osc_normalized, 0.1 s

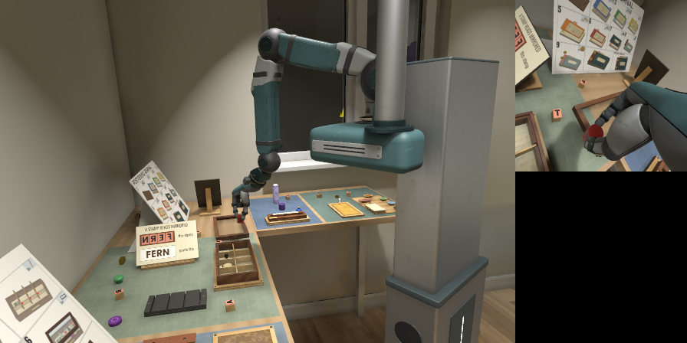R 509 169 111, -1 17 -99, 100 9 0, 10, tips 15 29 124, 15 64 125, 6 44 67. Base. Camera -399 738 503, 79 -57 -21, -60 -80 -5

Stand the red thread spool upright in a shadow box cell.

[-0.074, 0.116, -0.025, -0.001, -0.005, 0.072, 1.00, 0.000, 0.000, 0.000, 0.000, 0.000, 0.000, 0.000, 0.000, 0.000, 0.000, 0.000, 0.000]
